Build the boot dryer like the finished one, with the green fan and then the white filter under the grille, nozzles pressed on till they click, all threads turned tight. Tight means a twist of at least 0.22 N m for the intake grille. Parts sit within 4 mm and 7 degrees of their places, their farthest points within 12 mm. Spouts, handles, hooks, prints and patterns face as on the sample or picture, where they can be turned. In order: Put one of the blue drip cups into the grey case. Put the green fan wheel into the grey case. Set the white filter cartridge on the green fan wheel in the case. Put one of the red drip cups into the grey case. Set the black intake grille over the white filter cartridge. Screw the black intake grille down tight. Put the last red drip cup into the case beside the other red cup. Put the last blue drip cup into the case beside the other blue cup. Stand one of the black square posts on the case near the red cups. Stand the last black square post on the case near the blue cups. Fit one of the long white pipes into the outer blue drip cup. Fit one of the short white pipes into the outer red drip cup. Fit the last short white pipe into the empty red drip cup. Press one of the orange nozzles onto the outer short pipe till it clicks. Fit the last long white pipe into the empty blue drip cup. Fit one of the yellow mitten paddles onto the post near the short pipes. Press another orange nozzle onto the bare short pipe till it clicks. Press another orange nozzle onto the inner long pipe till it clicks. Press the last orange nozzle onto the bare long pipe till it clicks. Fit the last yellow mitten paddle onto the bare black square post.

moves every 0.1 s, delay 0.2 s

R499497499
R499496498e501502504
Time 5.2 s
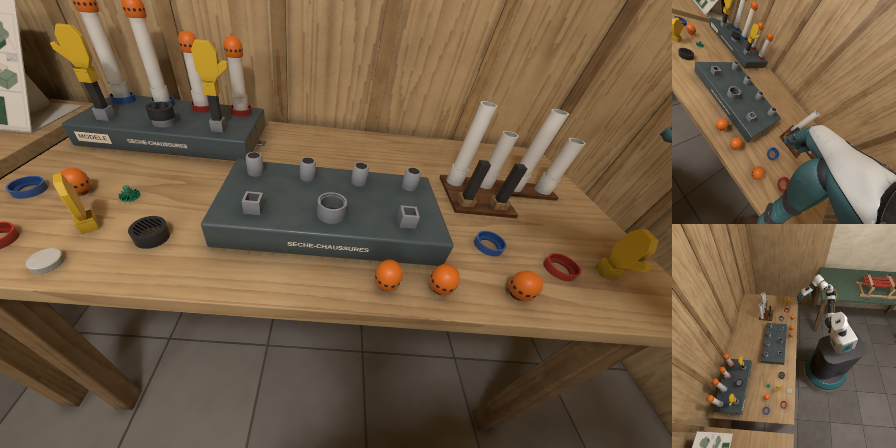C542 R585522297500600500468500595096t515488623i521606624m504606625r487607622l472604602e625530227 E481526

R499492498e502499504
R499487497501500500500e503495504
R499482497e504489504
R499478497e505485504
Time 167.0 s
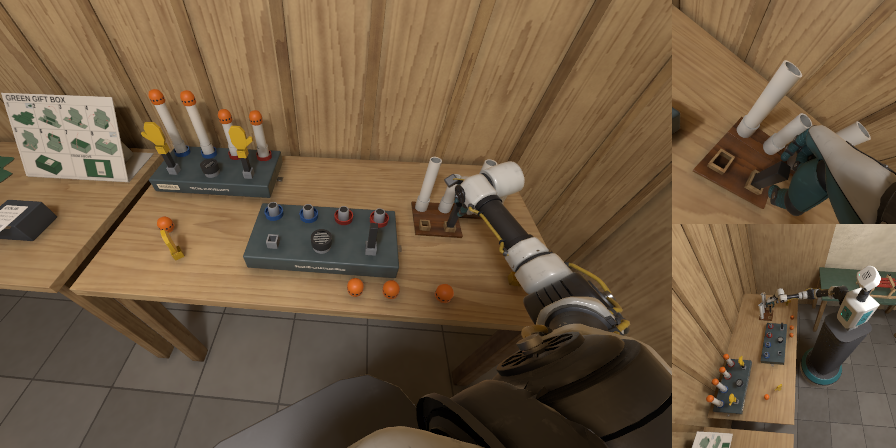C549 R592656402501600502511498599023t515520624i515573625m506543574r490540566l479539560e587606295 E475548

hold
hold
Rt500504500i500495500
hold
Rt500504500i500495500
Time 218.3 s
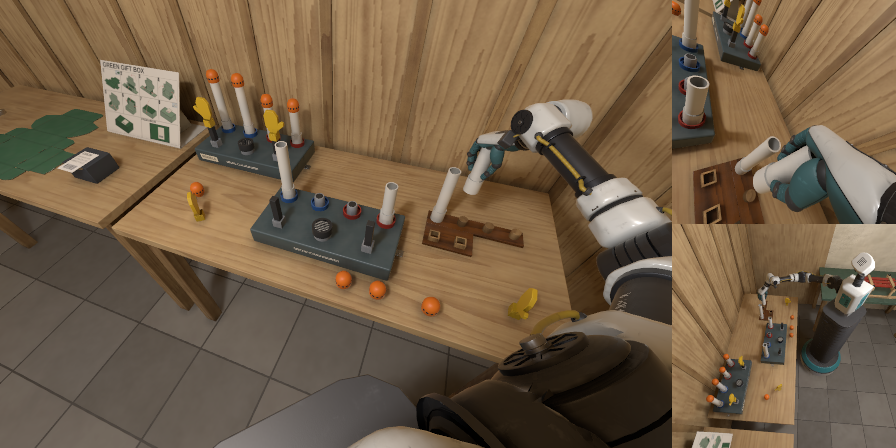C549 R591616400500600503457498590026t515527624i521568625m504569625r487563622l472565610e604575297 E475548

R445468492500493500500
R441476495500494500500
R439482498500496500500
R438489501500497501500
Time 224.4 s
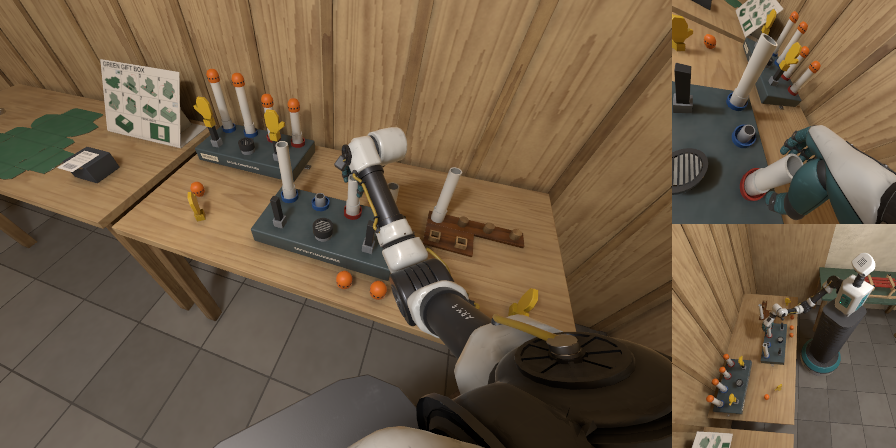C549 R512633406499600503457497590057t515511624i521583625m504583625r487583622l472585609e537613311 E475548

R499483468500488500500
R498492453500484500500
R497499444500481500500
R496506439499479500500
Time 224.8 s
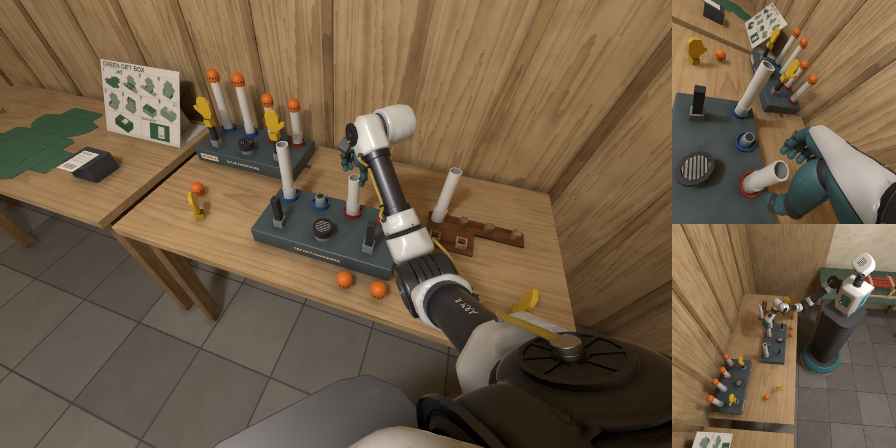C549 R512624398499600502448498585057t515511624i521583625m504583625r487583622l473586609e543615308 E475548

R497511439499479500500
R500516441499479500500
R505520443499479499500
R510524446499479499500
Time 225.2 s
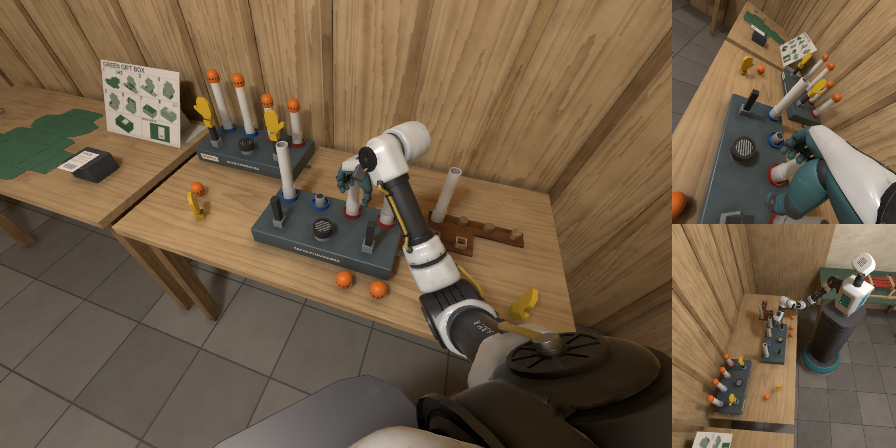C549 R511627377499600502427498569057t515511624i521583625m504583625r487583622l473586609e556622297 E475548

R515528449499479500500
R520532454499479500500
R524535458499479500500
R525539465499480500500
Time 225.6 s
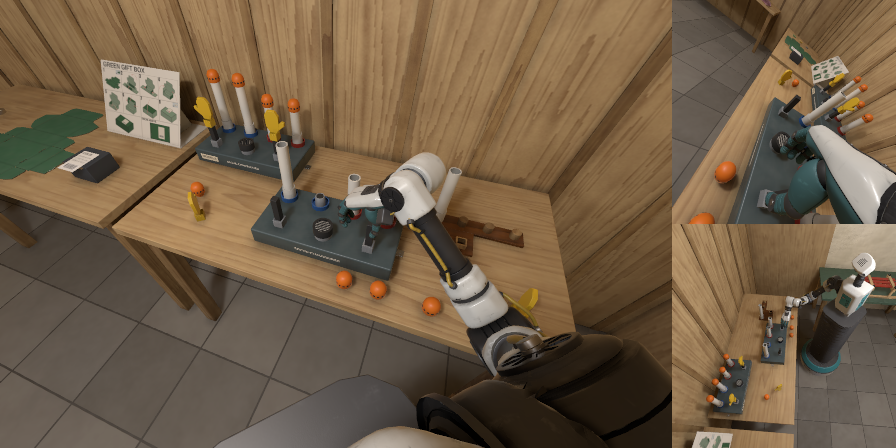C549 R516636358500600502412499547057t515511624i521583625m504583625r487583622l473586609e580619285 E475548

R523542472499481500500
R519541480499483500500
R514537488499486500500
R508527494499490500500
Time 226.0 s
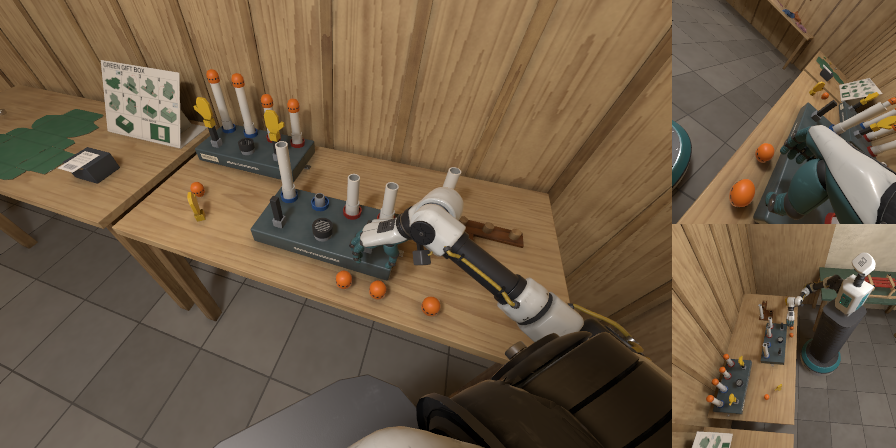C549 R525651345500600501402500522057t515511624i521583625m504583625r487583622l473586609e595609277 E475548

R503519498500493500500
R501510499
R500505499500498500500
hold
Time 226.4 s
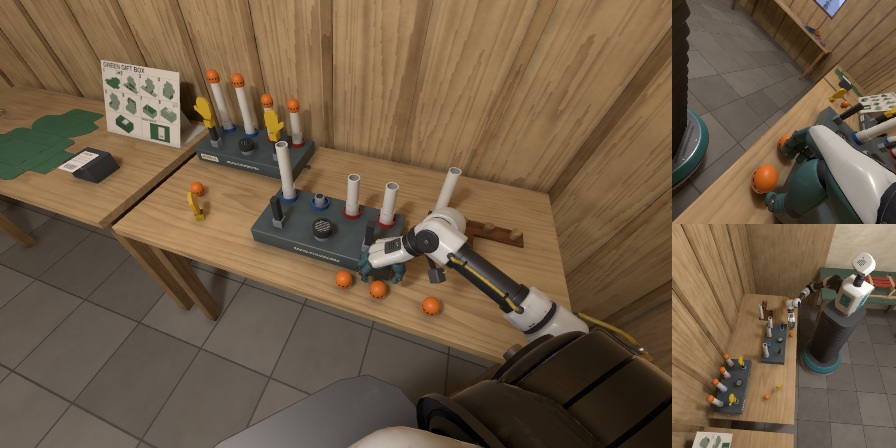C549 R528661343500600500400500509057t515511624i521583625m504583625r487583622l473586609e593612275 E475548

hold
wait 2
R498499501
R498500502
hold
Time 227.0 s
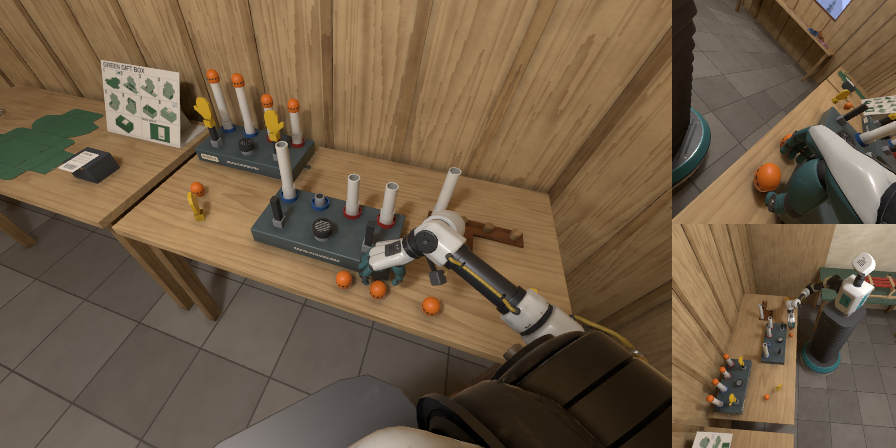C549 R528662343500600500400500508057t515511624i521583625m504583625r487583622l473586609e593613275 E475548

hold
hold
R498508499
R498518499
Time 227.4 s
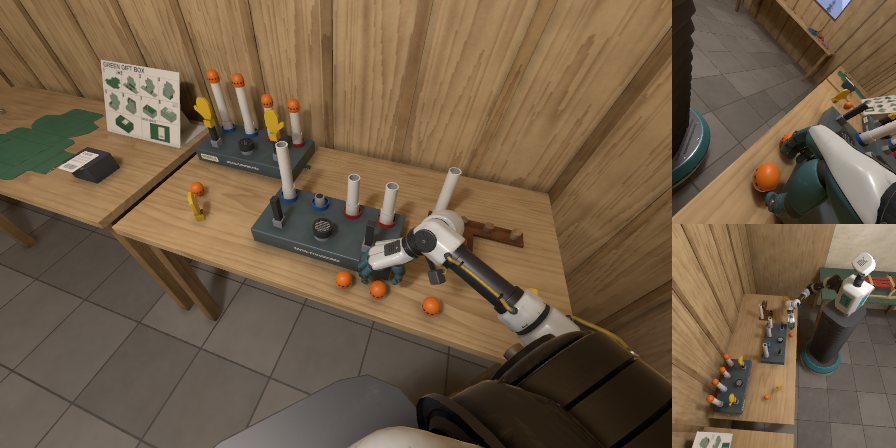C549 R528663343500600500400500509057t515511624i521583625m504583625r487583622l473586609e592613275 E475548

R499524499
R499523499
R499519500
R499514500
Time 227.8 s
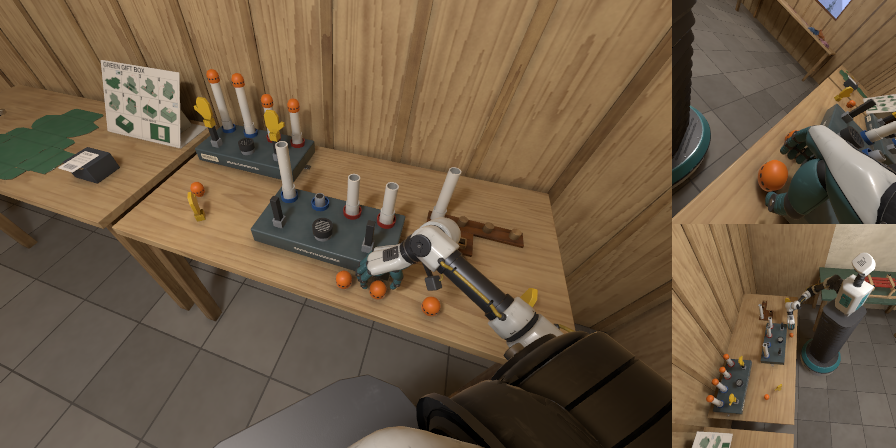C549 R528670343500600500400500509057t515511624i521583625m504583625r487583622l473586609e587618273 E475548

R499507500
hold
hold
hold
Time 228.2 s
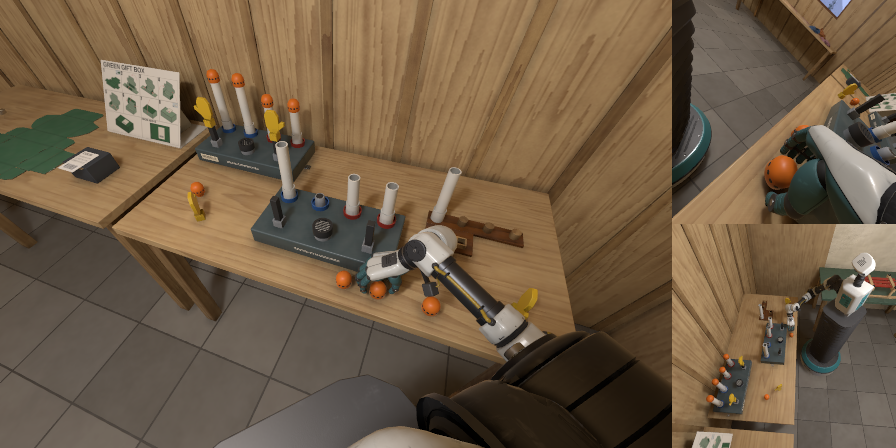C549 R528675343500600500400500509057t515511624i521583625m504583625r487583622l473586609e585621272 E475548

Rt500506500i500495500m500495500r500495500l500494500
hold
Ri500495500m500495500r500495500l500495500
Rt500504500i500495500m500495500r500495500l500495500
Rt500504500i500495500m500495500r500494500l500494500
Ri500495500m500495500r500494500l500495500
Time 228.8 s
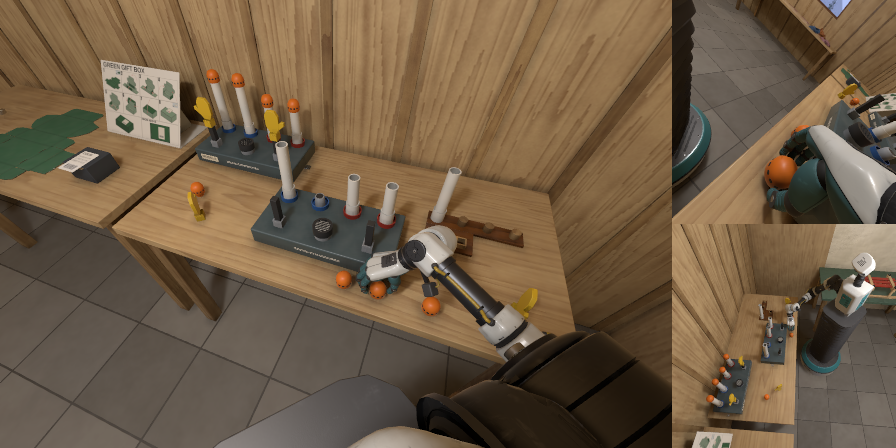C549 R528675343500600500400500509046t515516624i521578625m504578625r487578622l473579609e585621272 E475548

Rt500504500i500495500m500495500r500494500l500495500
Rt500499500i500501500m500495500r500494500l500495500
Rt500501500i500499500m499500500r500496500
Rt500507499i500497500
